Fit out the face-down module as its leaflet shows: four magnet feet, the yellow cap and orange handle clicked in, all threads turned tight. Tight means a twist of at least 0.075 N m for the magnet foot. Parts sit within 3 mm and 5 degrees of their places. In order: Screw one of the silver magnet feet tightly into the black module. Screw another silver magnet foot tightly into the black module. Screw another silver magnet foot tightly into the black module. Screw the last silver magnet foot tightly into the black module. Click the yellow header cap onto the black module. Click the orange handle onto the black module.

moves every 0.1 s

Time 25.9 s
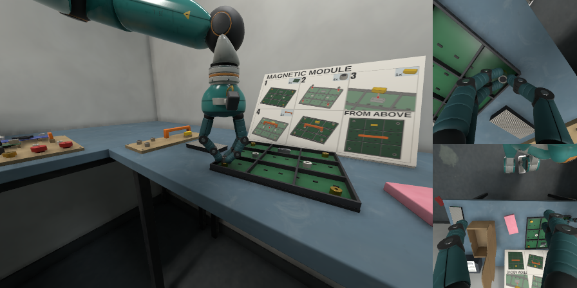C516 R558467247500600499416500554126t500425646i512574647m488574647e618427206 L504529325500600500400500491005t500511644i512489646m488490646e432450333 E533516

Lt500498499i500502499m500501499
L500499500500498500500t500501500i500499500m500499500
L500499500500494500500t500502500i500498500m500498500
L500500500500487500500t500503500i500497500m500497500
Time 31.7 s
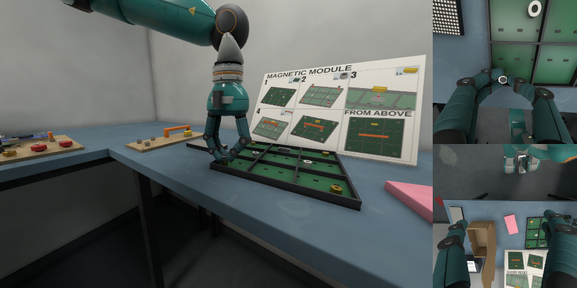C516 R558466247500600499416500554126t500425646i512574647m488574647e618427206 L506528325500600500576500435005t500511645i512490646m488489646e436446333 E533516

L499500499500555500500
L499500499500554500500e499501500
L499500499500555500500t500490496i500506497m500508497
L498500500500555500500
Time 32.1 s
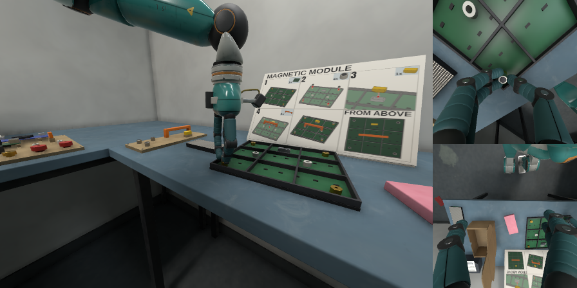C516 R558466247500600499416500554126t500425646i512574647m488574647e618427206 L505528324500600500505500400005t500511645i512490645m488489646e435447333 E533516

L498500500500555500500
L498500500500555500500e498499499
L499500501500556500500
L499500501500555500500
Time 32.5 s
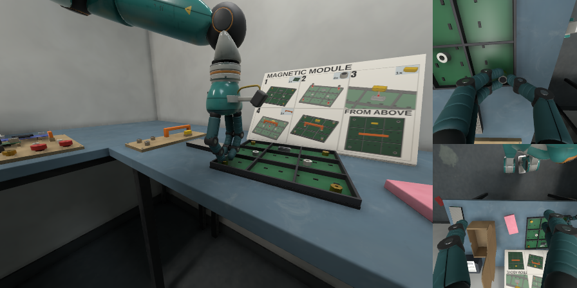C516 R558465247500600499416500554126t500425646i512574647m488574647e618427207 L505528324500600500430500429005t500511645i512490645m488489646e434447333 E533516

L499500501500554500500
L499500501500555500500e499501500
L499500501500543500500
L500500501500521500500
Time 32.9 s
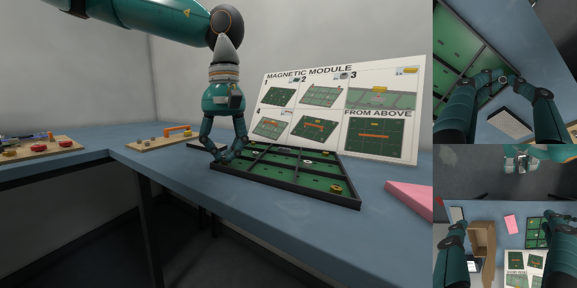C516 R558466247500600499416501554126t500425646i512574647m488574647e618427206 L504528325500600500401500489005t500511645i512490645m488489646e433448333 E533516

hold
hold
Lt500493497i500505498m500506497
L500499500500499500500t500498499i500502499m500502499
L500499500500494500500t500501500i500499500m500499500
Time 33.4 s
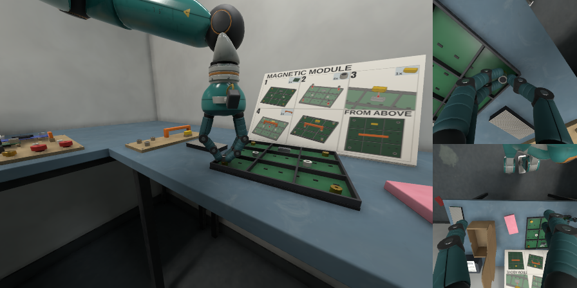C516 R558466247500600499416500554126t500425646i512574647m488574647e618427206 L504528325500600500401500489006t500512645i512489645m488488646e433448333 E533516

L500499500500487500500t500502500i500498500m500498500
L501500500500469500500t500503500i500497500m500497500
L501500499500452500500t500504500i500496500m500496500e502498500
L501500499500445500500i500496500
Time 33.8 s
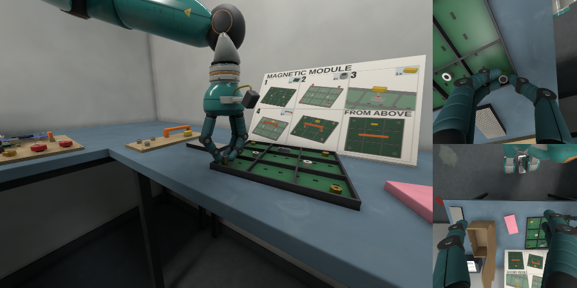C516 R558466247500600499416500554126t500425646i512574647m488574647e618427206 L505528325500600500420500440013t500515645i512486645m488485646e433448333 E533516

L501500500500443500500e502497500
L501501500500443500500t500502500m500498500
L501500500500443500500i500499501e503495499
L501500500500443500500t500502500i500499501
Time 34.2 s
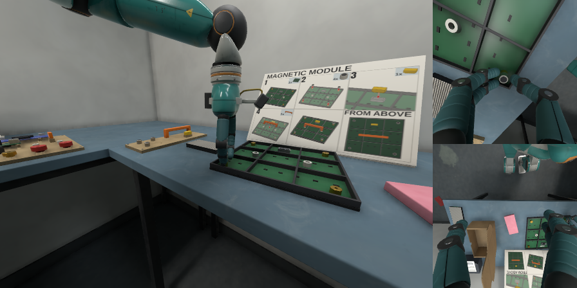C516 R558466247500600499416501554126t500425646i512574647m488574647e618427206 L505529325499600500493500400018t500518645i512483646m488483646e434447333 E533516

L501499501500443499500i500499501
L501499501500444499500e501496499
L501500501500442500500
L501500500500442500500
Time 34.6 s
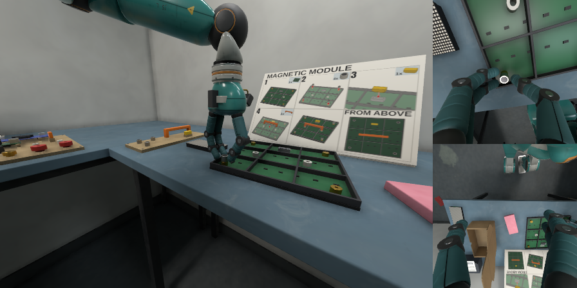C516 R558466247500600499416500554126t500425646i512574647m488574647e618427206 L506528325500600500571500429019t500519645i512483647m488482646e435446333 E533516

L500501500500443500500
L500500501500444499500e501497499
L500500502500443499500
L500500501500442500500e502495499
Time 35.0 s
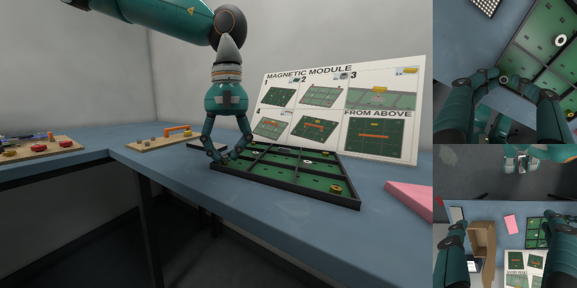C516 R558466247500600499416500554126t500425646i512574647m488574647e618427206 L505528325500600500600500507019t500519645i512483647m488482646e435445333 E533516

L500500501499443500500
L500499501500444500500
L499500501500443500500e500496499
L499500500500443500500
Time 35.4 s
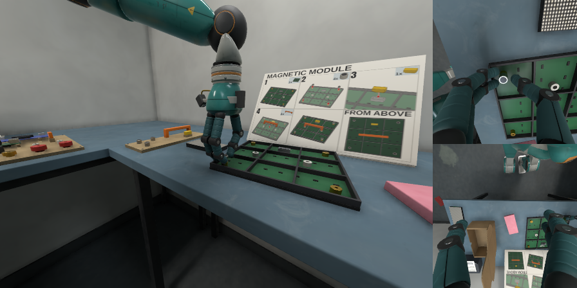C516 R558466247500600499416501554126t500425646i512574647m488574647e618427206 L505528326500600500561500580019t500519645i512483647m488482646e435444332 E533516

L499500500500443500500
L499500500500443500500e500497499
L499500500500442500500
L499500500500443500500
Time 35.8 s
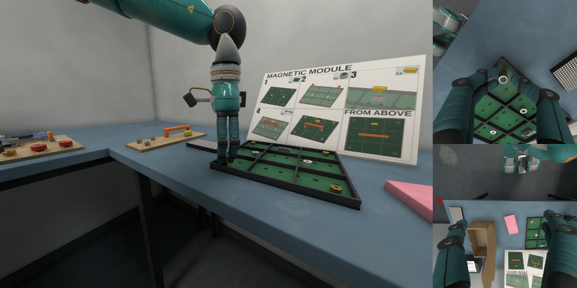C516 R558466247500600499416500554126t500425646i512574647m488574647e618427206 L505528326500600500479500598019t500519645i512483647m488482646e435442332 E533516

L499500500500443499500e499497499
L499500499500443499500
L500500499500447500500e502495499
L500501499499467500500
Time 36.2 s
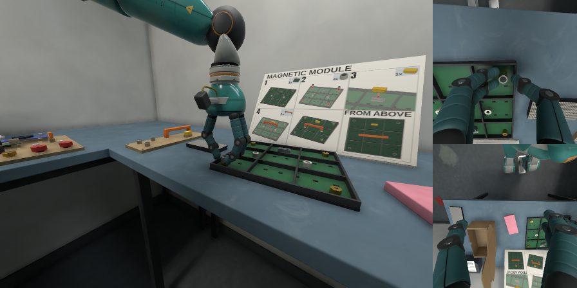C516 R558466247500600499416501554126t500425646i512574647m488574647e618427206 L505529325500600500416500554019t500519645i512483647m488482646e436442332 E533516

L500500500500488500500
L499500500500498500500
hold
Lt500497500i500504500m500504500
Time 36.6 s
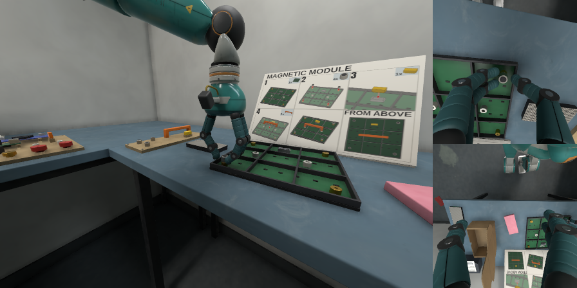C516 R558466247500600499416500554126t500425646i512574647m488574647e618427206 L504529325500600500414500550019t500519645i512483647m488482646e435441331 E533516

Lt500496500i500505500
Li500505500m500505500
Lt500496500i500505500m500505500
Lt500496500i500503500
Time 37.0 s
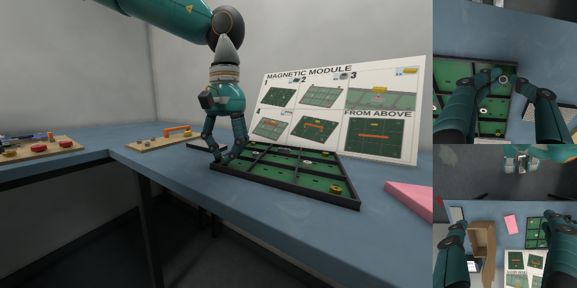C516 R558466247500600499416500554126t500425646i512574647m488574647e618427206 L504529325500600500414500551010t500514645i512488647m488487647e435441331 E533516

Lt500499499i500502499m500501499
Lt500496498i500504498m500504498
Lt500491495i500508496m500507496
L500500500500503500500t500489495i500509496m500509496
L500500501500517500500t500489496i500509497m500509497
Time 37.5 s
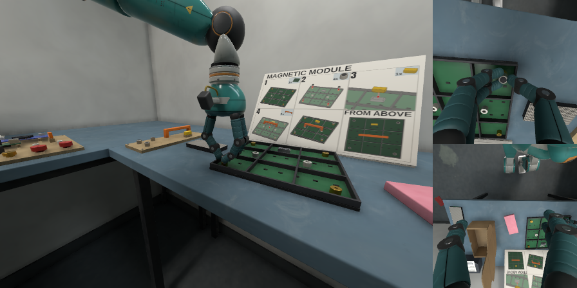C516 R558466247500600499416500554126t500425646i512574647m488574647e618427206 L504529325500600500417500555005t500512644i512490645m488489645e435441332 E533516

L500499501500532500500i500508497
L501499501500544500500e500501500
L501500501500551500500i500509497m500509497
L501500501501555500500
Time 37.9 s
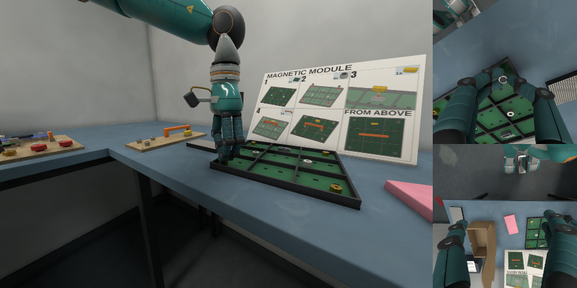C516 R558466247500600499416500554126t500425646i512574647m488574647e618427206 L505528326500600500470500595004t500511644i512491646m488489646e435442332 E533516

L501500501501555500500e501503501
L501500501500555500500
L502500501500555501500e502501501
L502500500500555500500i500507497
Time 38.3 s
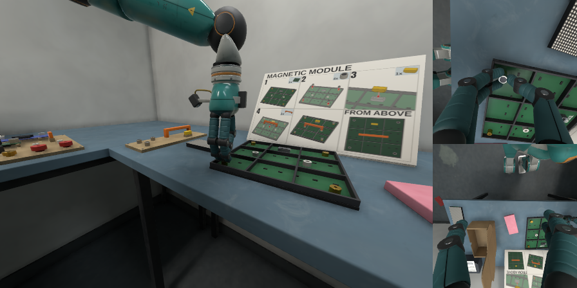C516 R558466247500600499416501554126t500425646i512574647m488574647e618427206 L505528326500600500550500587004t500511644i512491646m488490646e435443332 E533516

L502500499500555500500t500491496m500508497
L501500499501555500500e500502501
L501500498501556500500m500507497
L501500498500555500500t500492497i500506498
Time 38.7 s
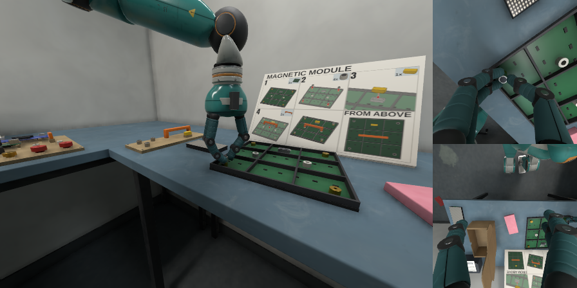C516 R558466247500600499416501554126t500425646i512574647m488574647e618427206 L506529325500600500598500522004t500511644i512491646m488489646e435445333 E533516

L500500498500555500500e500502500
L500500499500554500500
L500500498500554500500
L499500499500555500500e499501500
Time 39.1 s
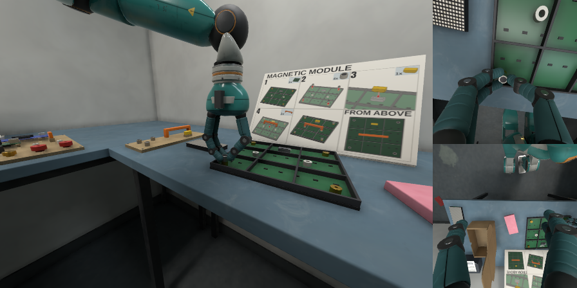C516 R558466247500600499416500554126t500425646i512574647m488574647e618427206 L506528325500600500583500444004t500511645i512491646m488489646e435446333 E533516

L499500499500555500500
L499501499500555500500t500492497i500505498m500506498
L498501499500555500500t500493497e498502500
L498500499500555500500
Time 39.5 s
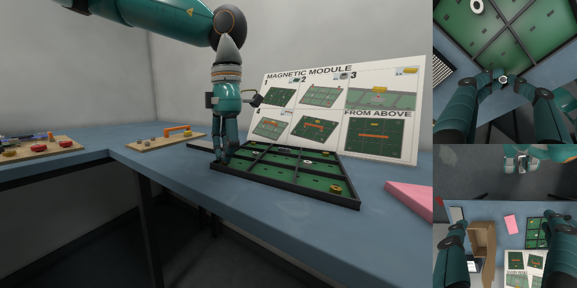C516 R558466247500600499416500554126t500425646i512574647m488574647e618427206 L505529324500600500515500401005t500512645i512491646m488489646e434447333 E533516

L498500499500555501500
L498501500500555501500e500500500
L498501501500555500500t500494497
L498500501500555500500m500506498
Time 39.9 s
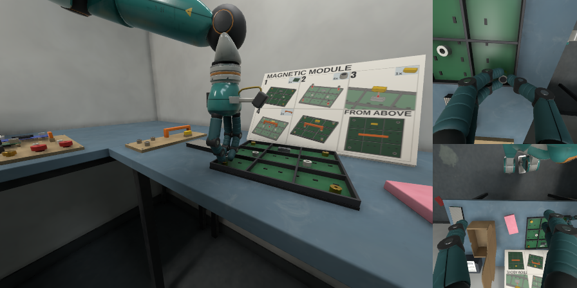C516 R558466247500600499416500554126t500425646i512574647m488574647e618427206 L505528325500600500437500422005t500512644i512490646m488489646e434447333 E533516

L498501501500555500500
L499501501500555500500t500493497e499501500
L499501501500551500500t500492497i500506498
L499500501500532500500m500507498
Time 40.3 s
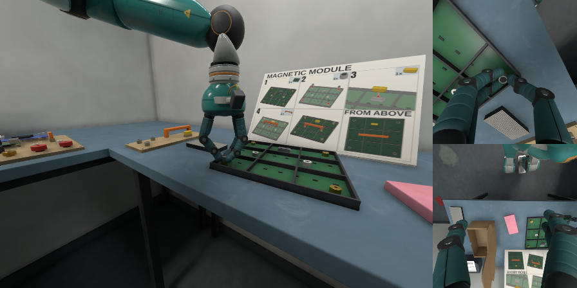C516 R558466247500600499416500554126t500425646i512574647m488574647e618427206 L504528325500600500401500486004t500511644i512490646m488489646e433448333 E533516

L499500501500512500500m500507497
Lt500492497i500507497m500508497
hold
Lt500494498i500505498m500505498
Lt500498499i500502499m500502499
L500500500500498500500t500501500i500499500m500499500
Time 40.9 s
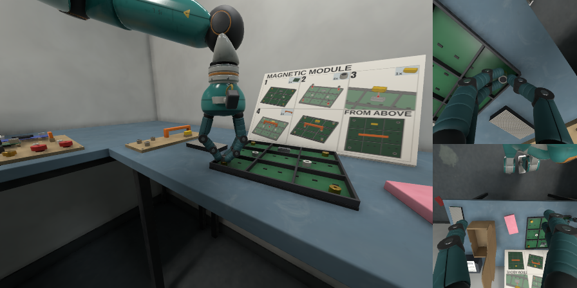C516 R558466247500600499416500554126t500425646i512574647m488574647e618427206 L504528325500600500400500491005t500512645i512490646m488489646e432449333 E533516

L500500500500494500500t500502500i500498500m500498500
L501500500500487500500t500503500i500497500m500497500
L501500500500469500500t500504500i500495500m500496500e502498500
L501500500500453500500t500505500i500492500m500495500
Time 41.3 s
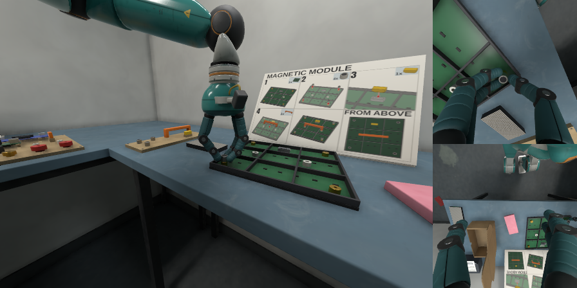C516 R558466247500600499416500554126t500425646i512574647m488574647e618427206 L504528325500600500406500467011t500515645i512487646m488486646e433448333 E533516

L501500499500445500500e503495499
Re499499499 L501500499500443500500i500497500
L501499500500443500500
L502500500500443499500t500501501
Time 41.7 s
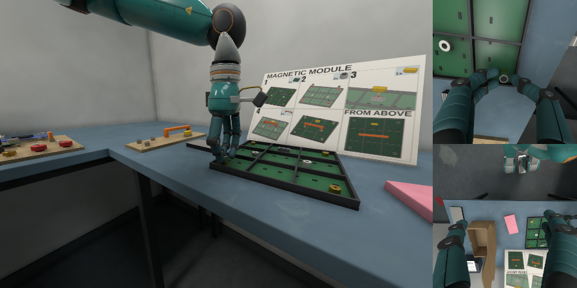C516 R558466247500600500416500554126t500425646i512574647m488574647e617426206 L505528325500600500462500408019t500518645i512482646m488482646e434446333 E533516

L501501500500444500500
L501500501500443500500
L501500501500443500500e501498500
L501500501500443499500
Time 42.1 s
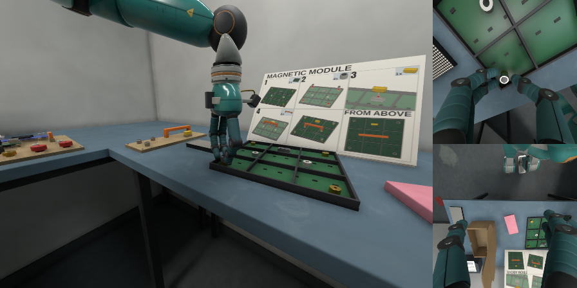C516 R558466247500600499416500554126t500425646i512574647m488574647e617427206 L505529325500600500544500410020t500519646i512482646m488482646e434447333 E533516

L501500501500443499500e501496499
L500500501500444500500
L500500501500444500500
L500500501500443500500e501495499
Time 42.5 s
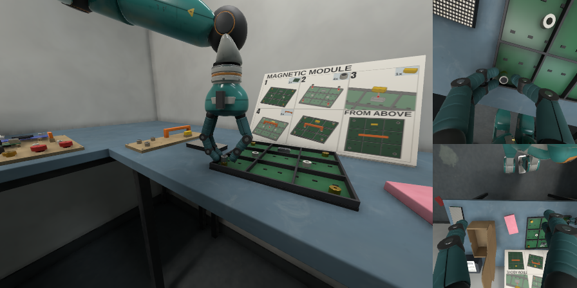C516 R558466247500600499416500554126t500425646i512574647m488574647e617427206 L506529325500600500596500474020t500519646i512482646m488482646e435446333 E533516

L500500501500443500500
L500500500500448500500
L500500500500467500500
L500500500500488500500
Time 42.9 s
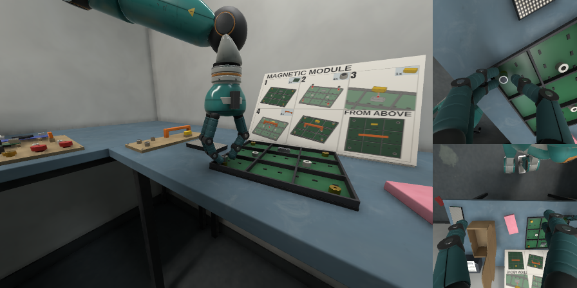C516 R558466247500600499416500554126t500425646i512574647m488574647e617427206 L505529326500600500590500543020t500519646i512482646m488482646e435445333 E533516

hold
L500500500
Lt500495500i500503500m500504500
Li500504500
Lt500495500i500504500m500505500
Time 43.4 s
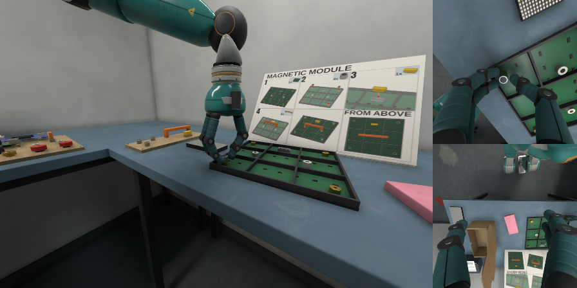C516 R558466247500600499416500554126t500425646i512574647m488574647e617427206 L505529326500600500590500544015t500516646i512484646m488484646e435445333 E533516

Lt500496500i500504500m500505500
Lt500497500i500504500
Lt500497498i500501499m500502499
Lt500493497i500503499m500504498
Lt500491496i500504498m500506497
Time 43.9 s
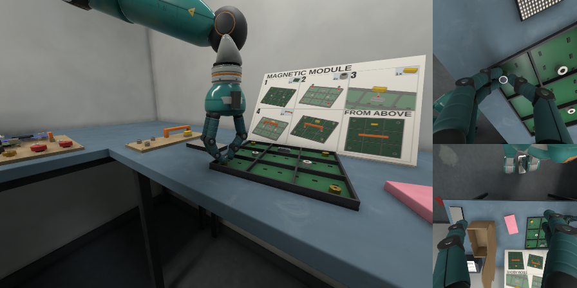C516 R558466247500600499416500554126t500425646i512574647m488574647e617427206 L505529326500600500590500544008t500513645i512488646m488487646e435445333 E533516

L500500500500502500500i500504498
L500500500500516500500i500504498m500507497
L500500499500532500500t500491497i500504499e499500500
L501500499500544500500
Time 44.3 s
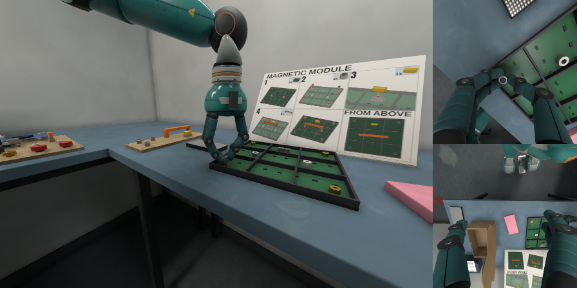C516 R558466247500600499416500554126t500425646i512574647m488574647e617427206 L506529326500600500598500522005t500511645i512490645m488488646e435445333 E533516

L501500499500550500500
L500500498500552500500t500492496m500508497e500500500
L500500498500553500500t500491496i500505498m500509497
L500500498500553500500t500490496m500510497
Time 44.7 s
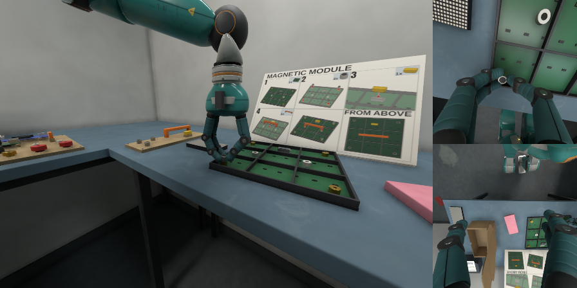C516 R558466247500600499416500554126t500425646i512574647m488574647e617427206 L506529325500600500585500448005t500510645i512490645m488487646e435446333 E533516

L499500499500552500500i500506498
L499500499500553500500t500491496m500511496e498501500
L499500499500552500500i500505498m500510496
L499500500500552500500t500492496i500503499m500508497
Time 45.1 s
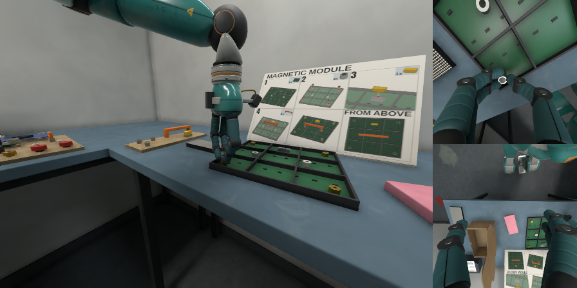C516 R558466247500600499416500554126t500425646i512574647m488574647e617427206 L505529324500600500523500403004t500510645i512491645m488488646e434447333 E533516

L499500500500551500500t500493497m500507498e499501500
L499500500500539500500i500502499
L499500500500527500500t500494498i500501500
L499500500500514500500t500495498m500506498
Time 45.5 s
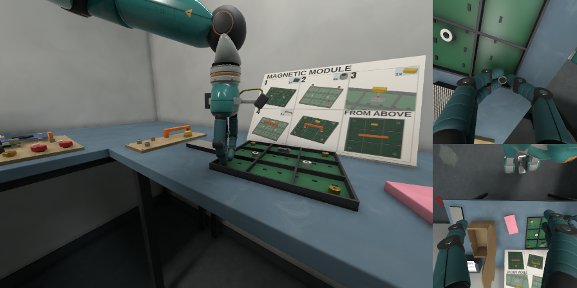C516 R558466247500600499416500554126t500425646i512574647m488574647e617427206 L505529324500600500465500406005t500511645i512490645m488487647e434448333 E533516

L500501500t500496498i500501500
Lm500505498
Li500500499
Lt500493497i500502499m500507497
Lt500488495i500506498m500511496
L500500500500501500500t500484492i500509496m500514494
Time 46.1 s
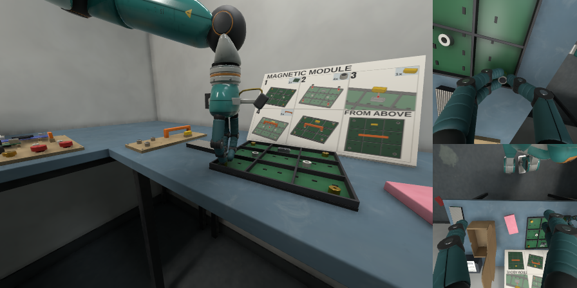C516 R558466247500600499416500554126t500425646i512574647m488574647e617427206 L505529324500600500461500408004t500510645i512491645m488488646e434448333 E533516

L500500500500506500500t500485493
L500500500500511500500t500485493m500515494
L500500501500518500500i500507497
L500500501500524500500
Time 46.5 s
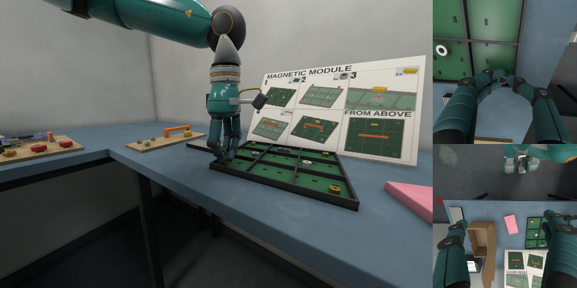C516 R558466247500600499416500554126t500425646i512574647m488574647e617427206 L505529324500600500443500418003t500510645i512492644m488488646e434448333 E533516

L500500501500528500500e501497499
L499500500500529500500
L500500500500526500500t500483492i500508497m500516493
L500500500500522500500t500481490i500511496m500518492
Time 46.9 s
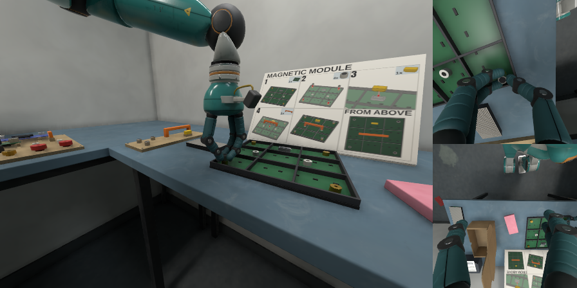C516 R558465247500600499416500554126t500425646i512574647m488574647e617426206 L504528325500600500415500447003t500510645i512491645m488489646e433447333 E533516

L500500500500517500500t500479488i500513494m500518491
L500500500500513500500
L500500500500509500500i500514494
L500500500500505500500
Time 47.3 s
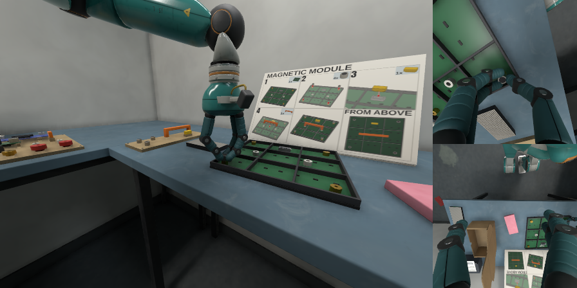C516 R558466247500600499416500554126t500425646i512574647m488574647e617426206 L504528325500600500408500462002t500509644i512491645m488489646e433448333 E533516

hold
hold
L500500500500504500500
L500500500500508500500
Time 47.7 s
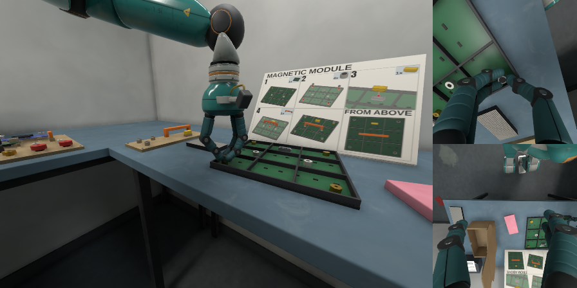C516 R558466247500600499416500554126t500425646i512574647m488574647e617426206 L504528325500600500406500466002t500509644i512491645m488489646e433448333 E533516

L500500500500511501500
L500500500500512501500
L500501500500512500500
L500501500500511500500
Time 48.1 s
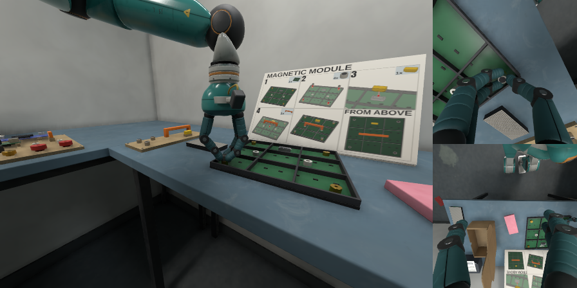C516 R558466247500600499416500554126t500425646i512574647m488574647e617426206 L504528325500600501402500482002t500509644i512490645m488490646e433448333 E533516

L500500500500508500500
L500501499500505500500t500480489i500516493m500517492
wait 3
Lt500489495i500509496m500508496
L500500500t500499500i500501500m500500501
Lt500502500i500499500m500498500
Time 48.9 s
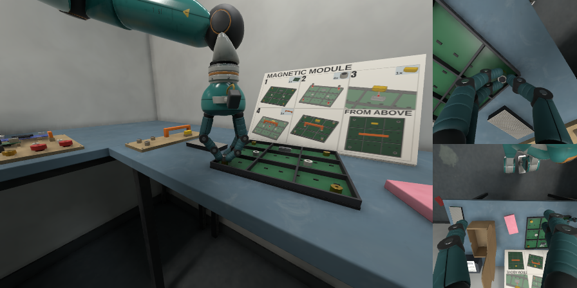C516 R558466247500600499416500554126t500425646i512574647m488574647e617426206 L504528325500600501401500488004t500511645i512488646m488490646e432449333 E533516

Lt500503500i500498500m500497500
Lt500503500i500497500m500496500
Lt500506500i500495500m500493500
Lt500506500i500494500m500492500
Li500494501m500492500
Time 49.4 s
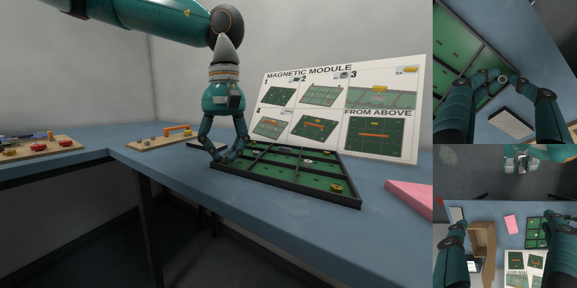C516 R558466247500600499416500554126t500425646i512574647m488574647e617426206 L504528325500600500401500488015t500516645i512483646m488484646e433449333 E533516

L500500500t500504501i500498501m500497501
Lt500505501
hold
L500499500t500504501m500501500
L499493500500496500500
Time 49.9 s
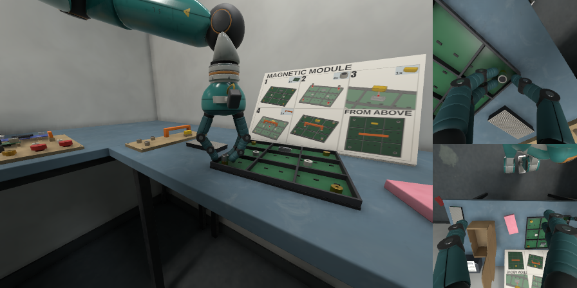C516 R558466247500600499416500554126t500425646i512574647m488574647e617426206 L504528325500600501401500488022t500520645i512481647m488481647e433449333 E533516

L499483501500488500500e496491497
L494478504500478500500t500499500e492486494
L487480508499467500500
L481485512499459500500t500498500
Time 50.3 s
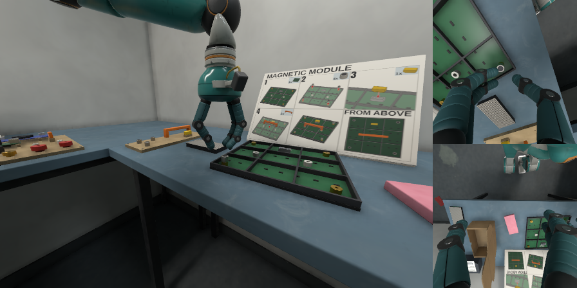C516 R558466247500600499416500554126t500425646i512574647m488574647e617427206 L501521327500600500409500458023t500521646i512481647m488481647e428445331 E533516

L477490515500457500500
L476493515500458500500
L476494515500457500500
L475494515500457500500e479498489
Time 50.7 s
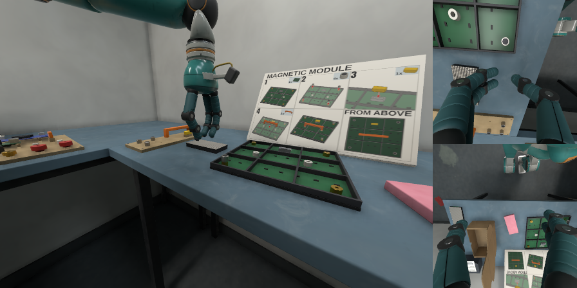C516 R558466247500600499416500554126t500425646i512574647m488574647e617427206 L491517333500600500454500411022t500520646i512481647m488481647e418445327 E533516

L475495515500458500500e479497488
L476495515500458500500e480500489
L476495515500458500500e482501489
L476495515500458500500
